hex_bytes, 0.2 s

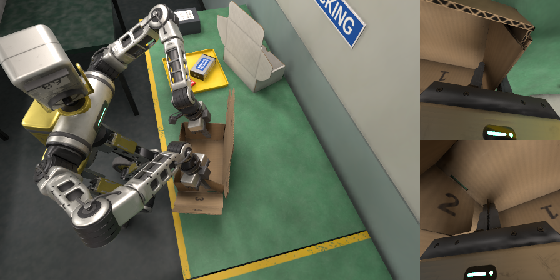R -5 854 315, 39 91 -16, 37 1 93, 2. L -3 836 528, 38 93 -2, 6 0 100, 26. Base. Camera 881, 0 86 50, 100 -1 0

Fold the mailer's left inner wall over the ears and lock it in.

800800800800800800FFF83B8408878087FD800E51800800800
